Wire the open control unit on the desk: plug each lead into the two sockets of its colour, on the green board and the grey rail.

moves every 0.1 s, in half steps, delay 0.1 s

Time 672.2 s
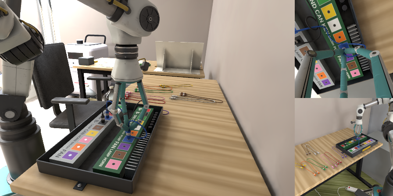C521 R489568363500600500541500409001t500493698i507504698m494503698e427464311

R501520503t500508497i488494496m512494495
R501522503t500509497i487493496m513493495
R503520503
R501520503
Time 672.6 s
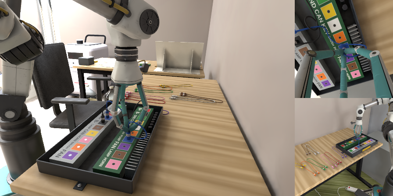C521 R489569363500600500541500409001t500493698i507504698m495502698e428464311

R501522503
R501524503
R501524503
R503526503
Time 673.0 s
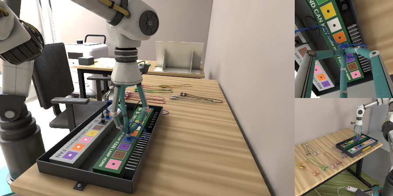C521 R489569363501600500540500409001t500494698i508504699m495501697e428465311

R503530503
R503532503
R503532503
Rt500505499i491496497m508497500
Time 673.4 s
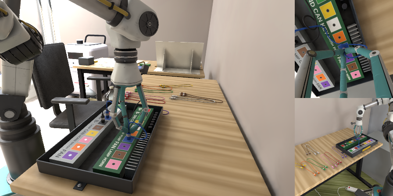C521 R489570363501600500540499409001t500494698i509504699m495501696e428465311

R502532505
hold
hold
R503532503
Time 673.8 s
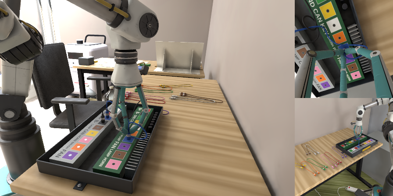C521 R489571363501600500540500409002t500494698i508505698m493503698e429465311

R503534503
hold
R503532503t500503500i494496499m507497499
R501518503t500501500i498499500m502499500
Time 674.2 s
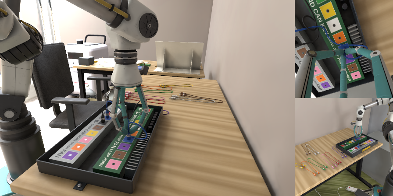C521 R489571363501600500540500409002t500494698i508505698m493503698e429465311

R501502503t500499500i501500500m499500500
R501498503t500499500i501500500m499501500
R501496503t500498500i501501500m498501500
R501492503t500498500i502501500m498502500
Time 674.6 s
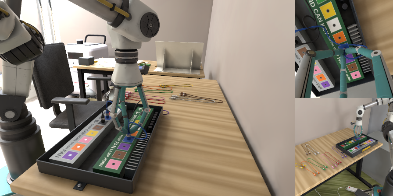C521 R489570363500600500541500409005t500492698i509506698m492503698e428465311

R501486503t500494500i504503500m495504500
R501472504t500493501i504502501m495504501
R501460504t500494501m496503501
R501454504i502501501m498502501
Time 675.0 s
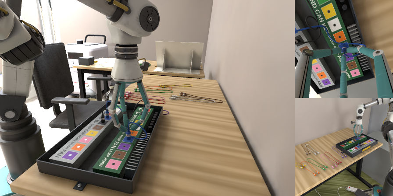C521 R489566363500600500541500409017t500485699i513508698m487507699e427464311

R501454504t500498501
R501464503
R501476503
R501488503
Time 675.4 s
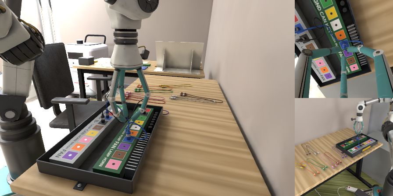C521 R489558363500600500541500409021t500483700i515509699m485508699e423461312

hold
hold
hold
hold
Re490526482
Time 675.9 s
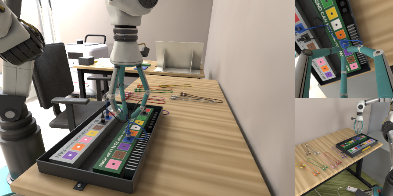C521 R489557363500600500541500409021t500483700i515509699m485508699e423461312

Re494554468
Re497574459
Re499580461
Re501578466
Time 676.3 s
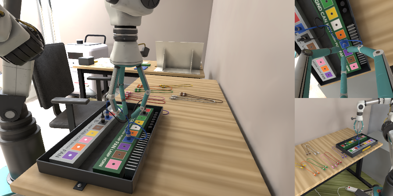C521 R489557363500600500541500409021t500483700i515509699m485508699e424469307

Re502574471
Re502570475
Re503566480
Re501562484
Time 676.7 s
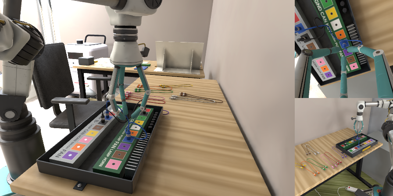C521 R489557363500600501541500409021t500483700i515509699m485508699e427483302

Re498548489
hold
hold
hold
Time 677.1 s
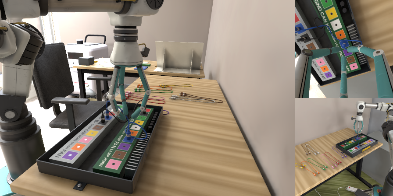C521 R489557363500600500541500409021t500483700i515509699m485508699e430493300

R511500512500492506500
R524498521502484513500
R546496539507470523500
R559494550512462532500
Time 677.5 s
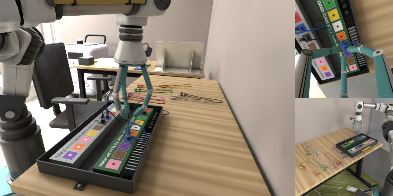C521 R491557365495600501546503411021t500483700i515509699m485508699e434496301

R552494546511466529500
R534496531508476520500
R519496519505486510500
R514496515504490506500
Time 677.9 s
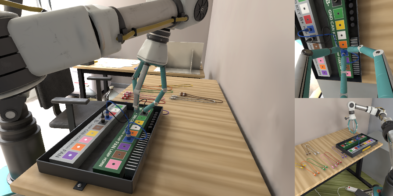C521 R498555372478597505561518422021t500483700i515509699m485508699e454509309

R516500514504490508500
R516502514504490508500
R516502514504490508500e513502506
R516500516504490508500e511492506
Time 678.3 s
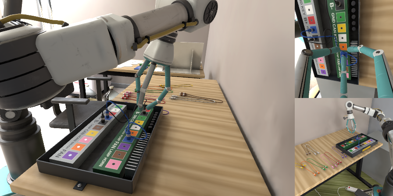C521 R500555374474596507564523427021t500483700i515509699m485508699e459513312

R516498516504490508500e511486506
R516500516504490508500
R516500514504490508500e509490505
R516500514504490508500e509484505
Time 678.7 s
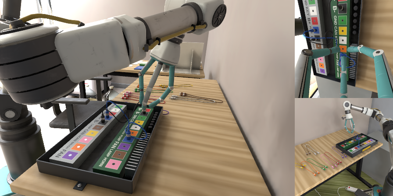C521 R503554377468595507568528432021t500483700i515509699m485508699e463512315

R514498513504490508500
R519498524507486511500e517478512
R533500552516474520500e545470541
R541500584526464530500e567462568
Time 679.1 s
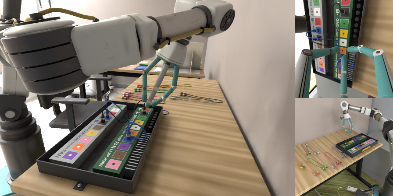C521 R505554380462592508571534438021t500483700i515509699m485508699e467510319

R527510611527464531500e570472578
R501522623523470525500
R476530629519478517500
R464538634516482514500
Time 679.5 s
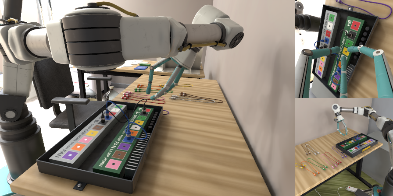C521 R507554399444582512574555461021t500483700i515509699m485508699e480505333

R459542636514486513500
R457544635514486513500e536518559
R460548628515488512500e533520558
R464552617515488512500e528524554
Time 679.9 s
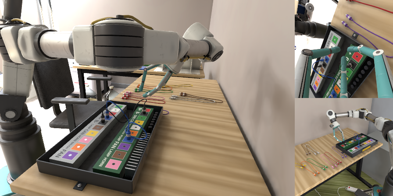C521 R500561424436576513572565474021t500483700i515509699m485508699e489508345

R471554596514492509500
R478552575510494508500
R485542550507496505500
R491530531
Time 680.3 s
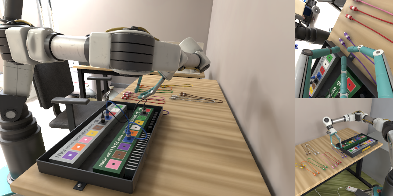C521 R494570440431571514569570483021t500483700i515509699m485508699e494513356

R497518514502500501500
hold
hold
hold
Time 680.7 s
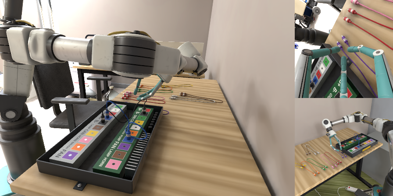C521 R493572443431570515569571485021t500483700i515509699m485508699e495515359

R494506504
R486510510
R473516518
R462524525
R454532528
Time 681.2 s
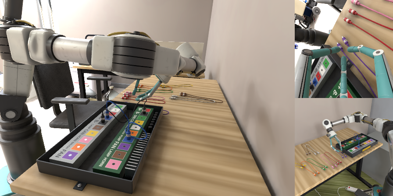C521 R491574444431571515569571484021t500483700i515509699m485508699e495516359

R452536528
R460536524e495506490
R471532517
R483526511
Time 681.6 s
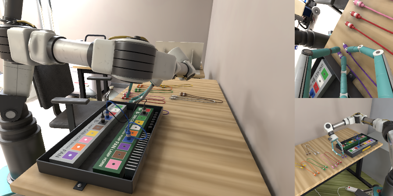C521 R482579449431571515569571485021t500483700i515509699m485508699e495518359

R490520505
R497514503
R499512502t500503499i499499500m502499500
R501512503t500506499i497498500m504498500
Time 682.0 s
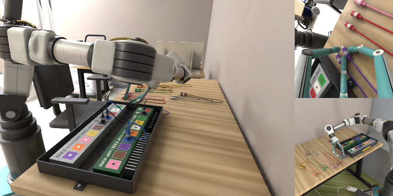C521 R480583450431571515569571485021t500483700i515509699m485508699e495519359

R502512501t500505500
Rt500503501i497499501m503499501
R501506503501500498500t500499500i499501500m502500500
R499500502t500503498i494499498m507498498
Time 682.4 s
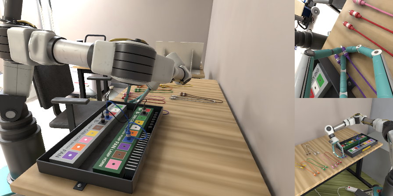C521 R480584450431571515569571485013t500488700i513505699m488505699e495520359

R499494502500500500500i494499498
R499486502t500505499i493498498m508498498
R501480503m507498498
R499464497501500503500i493498498
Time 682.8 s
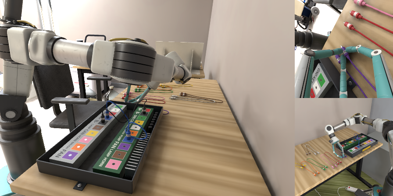C521 R480582450431571515569571485009t500491698i512505699m490504699e495519359

R497446490502500505500
R491436471502502511500i492498498
R485440457504502520500
R480460442505502527500e471498437
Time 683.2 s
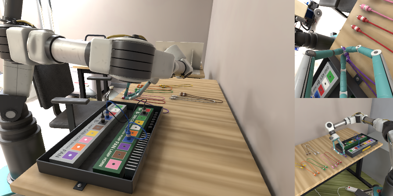C521 R479573448429569517567573485008t500492698i512505699m490504699e494517356

R479482440507502528500
R481500451505502523500
R486510468503502516500
R495520485501500509500
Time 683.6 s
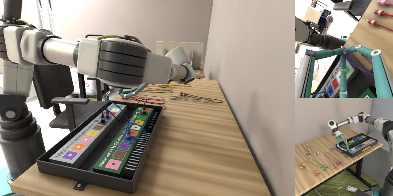C521 R474567437420556520555583487008t500492698i512505699m490504699e489518347

R499526496
R501528503
R501528504i494499498m505499498
R501524503t500501500i498500500m502500500
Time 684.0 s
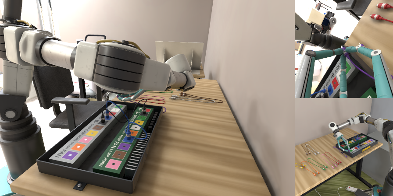C521 R473571435418553521551585488008t500492698i512505699m490504699e488520345

R501522503t500499500i501500500m499500500
R501518503i501501500m499500500
R501516503
Rm500501500
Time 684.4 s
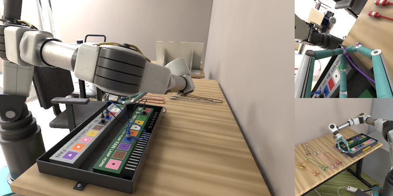C521 R473574435418553521551585488011t500491698i513505699m488504699e489522346

hold
Ri499499500
Rt500498501i496499500m505499500
hold
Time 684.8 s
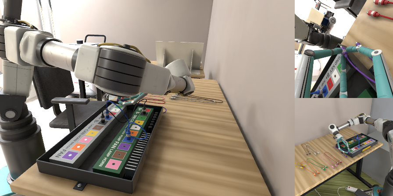C521 R474575435418553521551585488012t500489699i513506699m489505699e489522346

Ri499501500m501501500
R499504502t500505498i495499498m504499498
Rt500507497i493497497m506498497
Rt500506498m506497498
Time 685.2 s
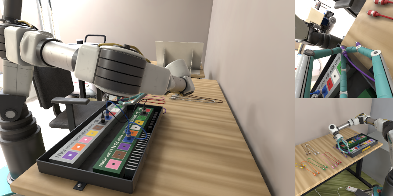C521 R473575435418553521551585488011t500488699i512506699m491504699e489522346

Ri493496498
Rm505497498
Ri494496498
hold
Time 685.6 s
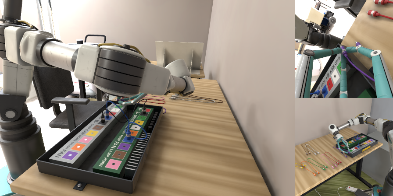C521 R473575435418553521551585488010t500488699i511505699m491504699e489522346

hold
Rt500503499i497498499m502498499
Rt500501500i500501500m500500501
Rt500499500i501501500m499501500
Rt500499500
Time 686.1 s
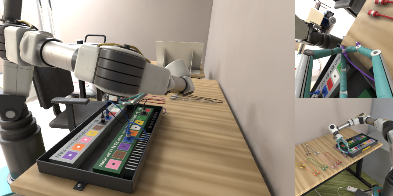C521 R473575435418553521551585488011t500487699i512505700m491504699e489522346

Rt500503499i494498498m506498498
Rt500505498i491496497m508496497
Rt500505499
R501504503
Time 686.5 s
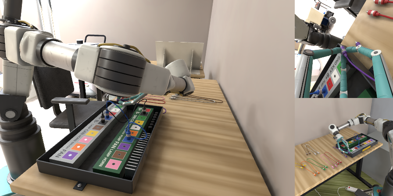C521 R473575435418553521551585488011t500487699i512506699m492504699e489522346

Rm506497498
hold
hold
R501494503t500509497i488493496m512494496
R501482503t500515495i481489492m519490492
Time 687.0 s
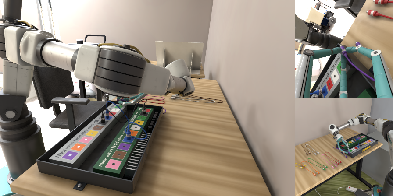C521 R473575435418553521551585488010t500487699i511505699m492504699e489522346

R509456505498500493500t500517493i478487490m521489490
R519432507498502487500t500516494e495460483
R535402510498504474500e496442486
R550384515498504463500i477486490e497432490
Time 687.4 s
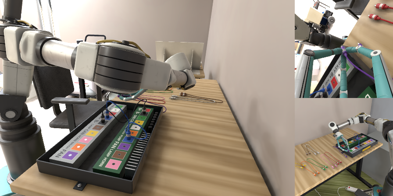C521 R475568436420556521555583487007t500489698i511505699m493503699e489519345

R565368521498504451500e498422499
R574362524496506444500e498416506
R581360524498508440500e498414512
R584366519498508440500e498414518
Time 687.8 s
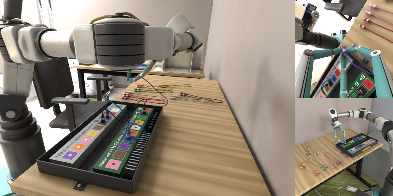C521 R487547438439576522575564484007t500489698i511505699m493503699e489505347

R592378515498506440500
R599392507497506442500
R611408498498506444500
R620424491498506446500
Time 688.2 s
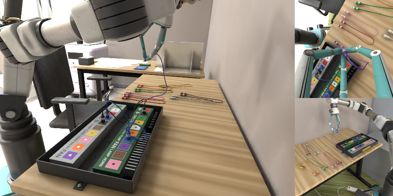C521 R506525441472593523592532480007t500489698i511505699m493503699e489491352

R626434485499506447500e484454499
R627440483499506447500
R627442481499506447500
R624444478499506449500
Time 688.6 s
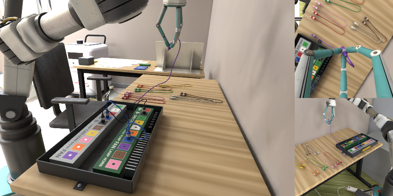C521 R530512438505597523597501476007t500489698i511505699m493503699e488482354

R609452468499506455500
R582462452499504461500
R546478429499504472500
R513490407500502483500
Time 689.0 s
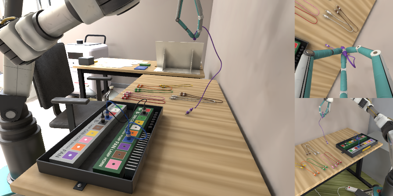C521 R552502432533592522593474473007t500489698i511505699m493503699e486479353

R487502392501502492500t500514495i478485489m521490490e452532401
R473508383e446538399
R464510379e441542401
R462512379
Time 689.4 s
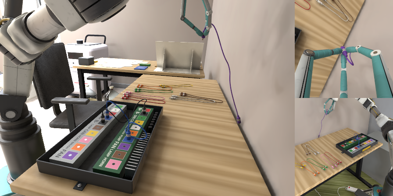C521 R552500413540589522590466472007t500489698i512505699m494503698e479483338

R462512379
R462510379
R462510377i477487489m519489491
R464512377
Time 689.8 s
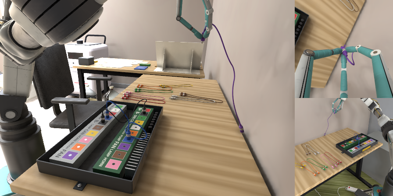C521 R545502390541589522590466472007t500489698i512504699m494504698e469492323

R462510379
R461512381
R460514384497504503500
R460518395496506505500
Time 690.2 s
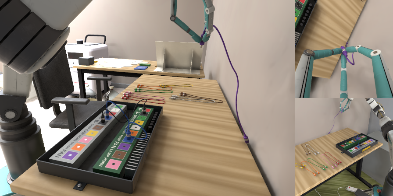C521 R538504367540589522590466472007t500489698i512505699m494503698e459501313

R467518431497508508500
R476518464497510508500
R482516490495510507500
R484516497495510507500
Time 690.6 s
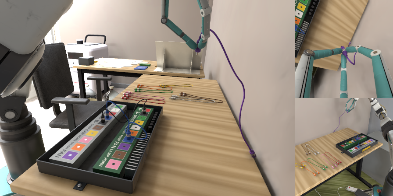C521 R531507352538590520590469468007t500489698i512505699m494503698e453507309

R484516497498510506500
R487516495498510506500e482510490
R486516493498510506500e481508489
R485514495497510508500e482508492
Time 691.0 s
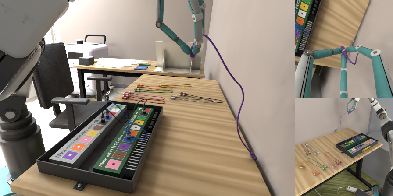C521 R528509350536592516588472463007t500489698i512505699m494503698e452508308

R485516495497510508500e484510492
R478524501495516509500t501514495i476487489
R468534506494524513500
R458542511490530516500
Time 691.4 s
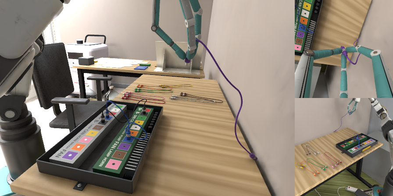C521 R525512348533594512587475457007t500489698i512505699m494503698e450508307

R456548512490534518500
R448556516487540519500e452466481
R430576520481556523500e446454479
R410594526476572526500e445436483
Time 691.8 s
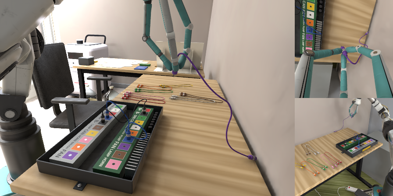C521 R517520349526597502580479444007t500489698i511505699m494503698e447506305

R398608530471580524500e444414489
R403614530469576515500e448404497
R419614527471560503500e446394502
R430612524477546494500e448390509
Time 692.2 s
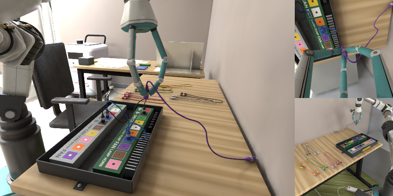C521 R500538351509597478551476417007t500489698i511505699m494503698e441495304

R445606519485532488500e451400513
R461600514492520487500e463432510
R480586510498510489500
R489570507498504493500
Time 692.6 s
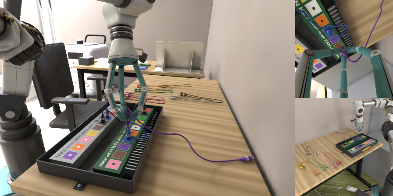C521 R489557353508593464529463412007t500489698i511505699m494503698e436479307

R497550508
R500532506
R502516505
hold
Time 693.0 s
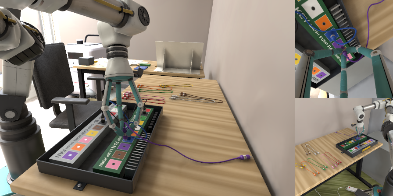C521 R487567354511592463526462411007t500489698i511505699m494503698e438481307

Rt501514495m519489491
Rt501514495
Rt501514495i475487488
R501502504500500500500t501514495
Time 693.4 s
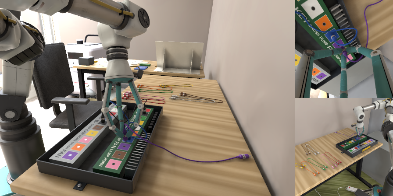C521 R487567354511592463526462411007t500489698i511505699m494503698e438481307

Rt501514495
Rt501514495
Rt501514495
R497504508499502504500t501514495
